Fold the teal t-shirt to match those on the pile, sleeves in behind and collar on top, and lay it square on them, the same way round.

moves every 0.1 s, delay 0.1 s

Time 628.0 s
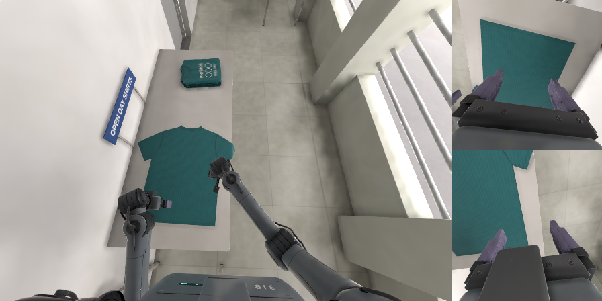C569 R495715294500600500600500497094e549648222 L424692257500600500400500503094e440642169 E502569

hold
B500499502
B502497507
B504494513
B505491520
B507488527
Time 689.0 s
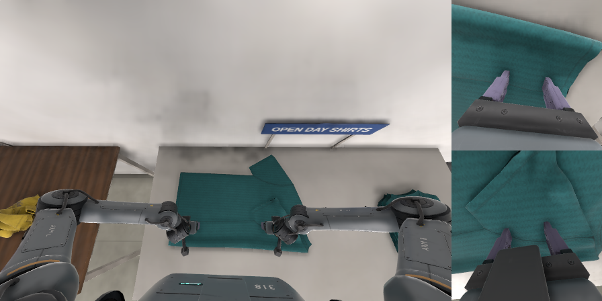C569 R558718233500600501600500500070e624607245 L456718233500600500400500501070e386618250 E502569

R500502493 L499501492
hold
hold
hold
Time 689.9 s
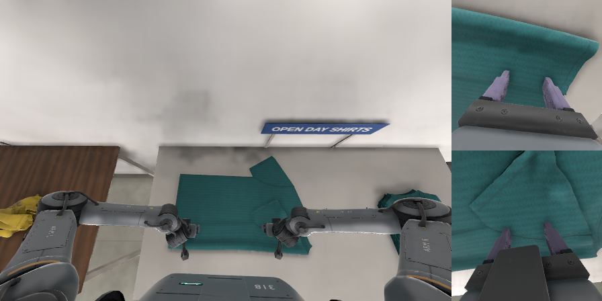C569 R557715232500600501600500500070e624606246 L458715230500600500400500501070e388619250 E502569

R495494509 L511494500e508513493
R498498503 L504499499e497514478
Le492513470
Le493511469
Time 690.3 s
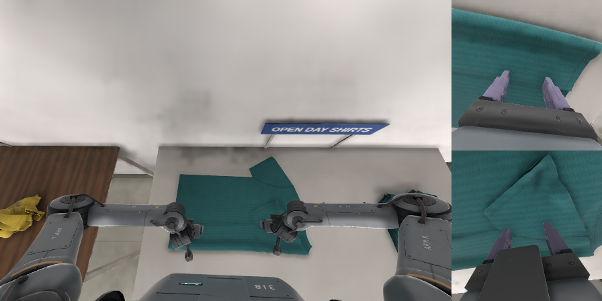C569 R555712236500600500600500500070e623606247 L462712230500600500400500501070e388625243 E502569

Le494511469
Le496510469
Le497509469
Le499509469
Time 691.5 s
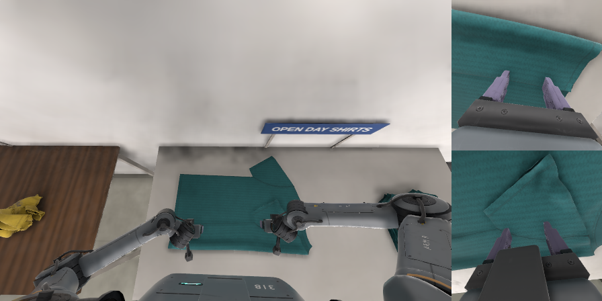C569 R555712236500600501600500500070e623606247 L462713230500600500400500501070e389635204 E502569

Le507501473
Le506499474
Le506498476
Le505498479
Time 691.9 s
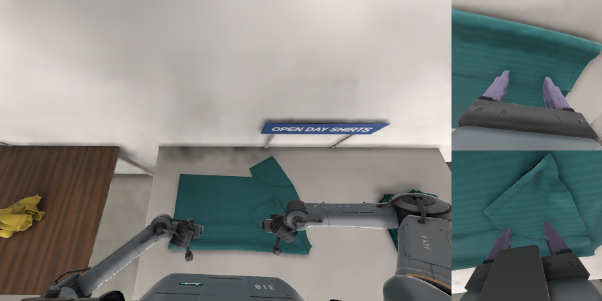C569 R555712236500600501600500500070e623606247 L462713230500600500400500501070e393635189 E502569

L500499501e504497482
Le503496484
Le503496485
R497498506 L506498500500499500524
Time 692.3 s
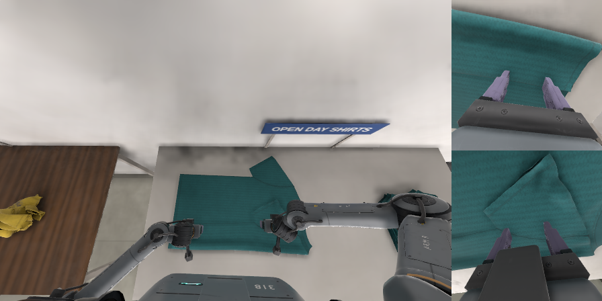C569 R555712236500600501600500500070e623606247 L462713230500600500400500501070e395634182 E502569

R491494516e489499515 L518495500
R486493526 L530493502
R483494531 L535494502
R481495531499500500500 L537496500
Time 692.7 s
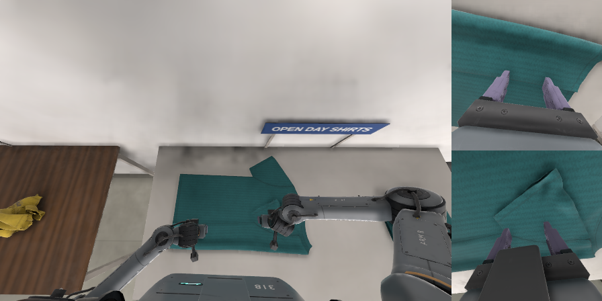C569 R550710244500600501600500500070e617606255 L471710231500600500400500500072e403639182 E502569

R480496533 L539496500
R479498535 L541498501
R480500535e476499521 L541500501
R480502534 L539501500
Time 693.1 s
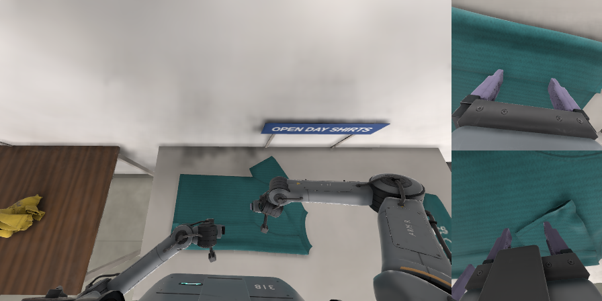C569 R541708259500600500600500500070e607607264 L489709231500600500400500500094e414646191 E502569

R481504533 L538502500
R482506530 L535504500
R485507527 L531506500
R486508523500500500500 L527508500
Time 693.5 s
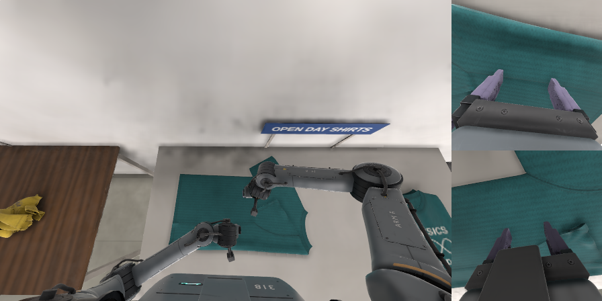C569 R533710273500600500600500500070e598608269 L505711231500600500400500500094e425650200 E502569

R489510519 L522509500
R492513514e485503505 L516510500
R495516509 L511513500
R497513505 L506511500
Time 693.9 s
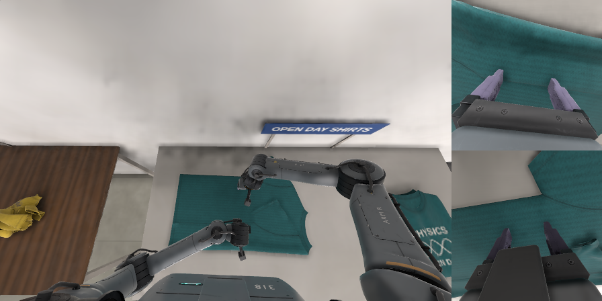C569 R529715281500600499600500500070e593609271 L514715231500600500400500500094e430651204 E502569

R499506501 L502505500
hold
hold
hold
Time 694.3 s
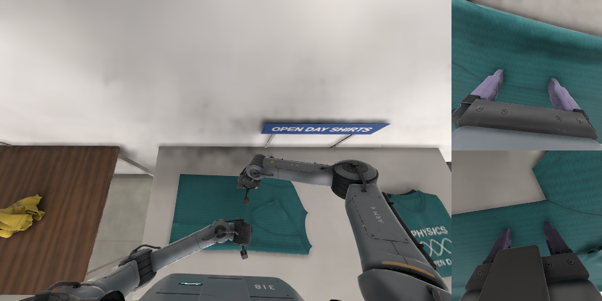C569 R528718282500600500600500500070e591610271 L515718231500600500400500500094e431651207 E502569

R500501500
R500502500
R500503500
R500503500
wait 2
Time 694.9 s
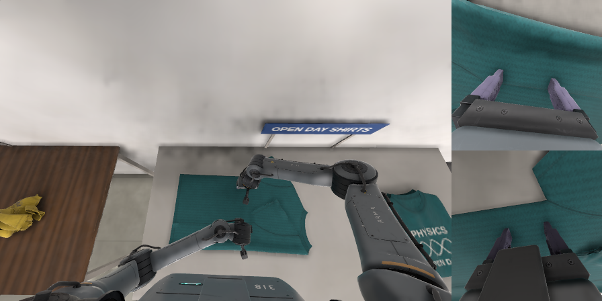C569 R528719282500600500600500500070e591611271 L515718231500600500400500500094e431651207 E502569

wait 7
L499501500
hold
hold
hold
hold
L500501500
hold
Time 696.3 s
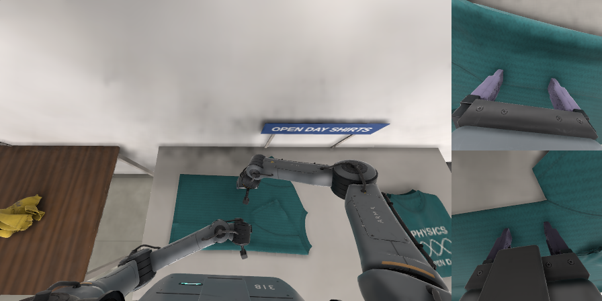C569 R528719282500600500600500500070e591611271 L515718231500600500400500500094e431651207 E502569

hold
L500500498
L500501495
L499501493
L499500493
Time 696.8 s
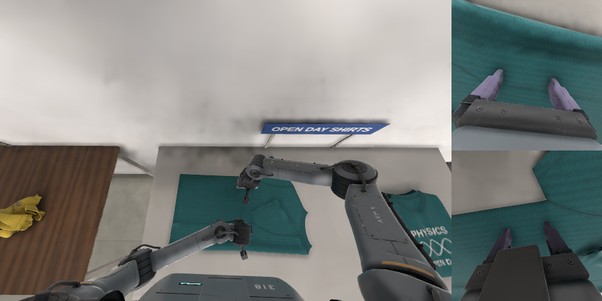C569 R528719282500600500600500500070e590611271 L515718230500600500400500500094e431651207 E502569

L500501493
L500501493
L500501493
L500501492
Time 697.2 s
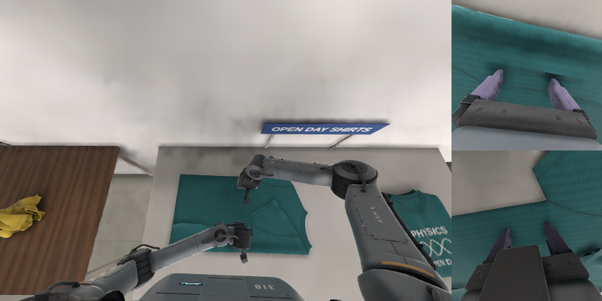C569 R528719282500600500600500500070e590611271 L515718227500600500400500500094e430651207 E502569

L499501493
L499501493
L500501493
L500501492
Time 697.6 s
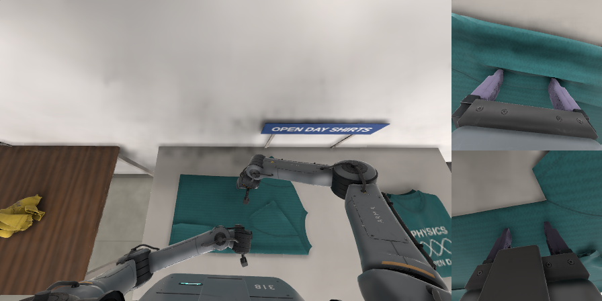C569 R528719282500600500600500500070e590611271 L515718224500600500400500500094e429651207 E502569

L499500492
L499501492
L499501493
L500500493
